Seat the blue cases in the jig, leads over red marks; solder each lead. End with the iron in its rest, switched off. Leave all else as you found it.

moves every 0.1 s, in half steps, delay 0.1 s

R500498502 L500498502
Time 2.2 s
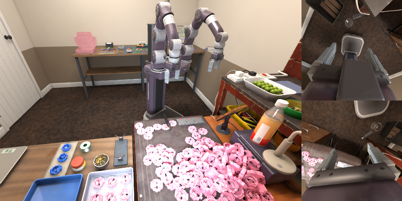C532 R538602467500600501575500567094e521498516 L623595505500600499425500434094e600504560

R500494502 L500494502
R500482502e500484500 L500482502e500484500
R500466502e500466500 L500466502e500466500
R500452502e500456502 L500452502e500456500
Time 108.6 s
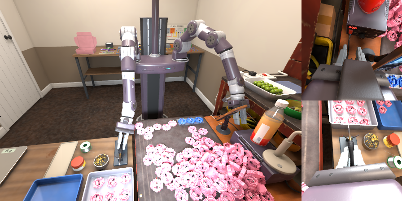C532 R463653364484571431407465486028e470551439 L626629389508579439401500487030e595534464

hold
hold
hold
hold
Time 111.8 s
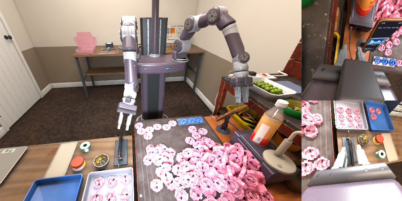C532 R466630377484571431407465486031e472527448 L625599403507586449401500487030e592502473

L498484510
L499496504
hold
hold
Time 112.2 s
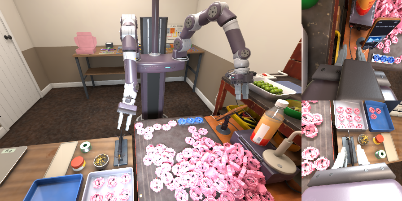C532 R466630377484571431407465486031e472527448 L625598404506587451401500487030e593500473

hold
hold
hold
hold
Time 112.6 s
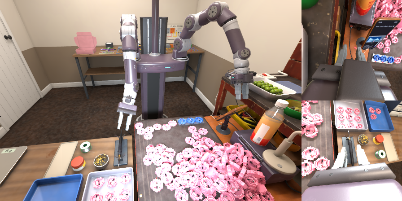C532 R466630377484571431407465486031e472527448 L625598404506587451401500487030e593500473

hold
hold
hold
hold
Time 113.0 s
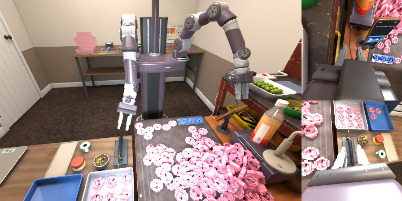C532 R466630377484571431407465486031e472527448 L625598404506587451401500487030e593500473

hold
hold
hold
hold
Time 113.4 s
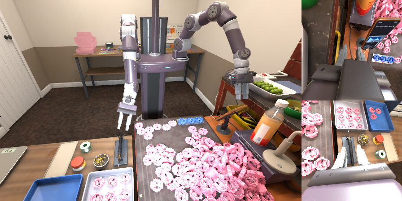C532 R466630377484571431407465486031e472527448 L625598404506587451401500487030e593500473

hold
hold
hold
hold
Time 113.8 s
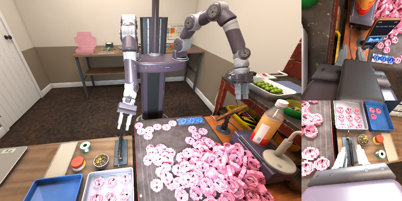C532 R466630377484571431407465486031e472527448 L625598404506587451401500487030e593500473

hold
